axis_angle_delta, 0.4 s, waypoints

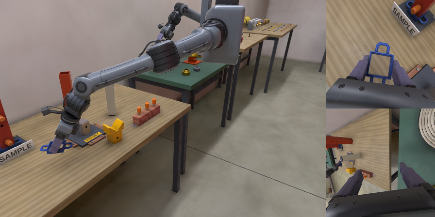R 421 -228 295, 31 53 -79, -10 -81 -58, 94. L 546 712 90, 47 24 -85, 45 -89 0, 59. Base. Camera -74 1306 629, 26 -85 -45, -95 -30 1

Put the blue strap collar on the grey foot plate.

right position: 0.0 0.0 0.0
left position: 1.6 -13.2 4.6; rotation: 0.01 -0.02 1.00 28.1; gripper: 4.9
base: 0.0 0.0 0.0
